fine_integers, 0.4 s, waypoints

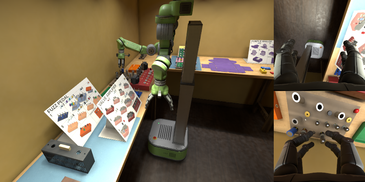R 560 -79 168, 8 -1 -100, -23 97 -2, 32, tips 18 -24 147, 18 24 147, -18 24 147, -18 -24 146. L 45 574 203, 0 0 -100, 99 12 0, 126, tips 18 74 147, 18 -74 147, -18 -74 147, -18 74 147. Base. Camera -54 1258 722, 28 -81 -51, -95 -30 -4
55976,-7882,16821,-3491,30441,-228,3199,1842,-2387,14685,1842,2412,14683,-1842,2408,14663,-1842,-2380,14645,4532,57439,20326,20881,23469,33,12610,1842,7400,14658,1842,-7407,14654,-1842,-7408,14654,-1842,7407,14654,0,0,0

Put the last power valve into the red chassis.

63104,-5289,14019,-229,30196,43,3186,1842,-2447,14691,1842,2399,14687,-1842,2365,14669,-1842,-2369,14650,4548,57454,20310,20877,23466,47,12610,1842,7401,14657,1842,-7408,14653,-1842,-7408,14653,-1842,7408,14653,-13,10,0
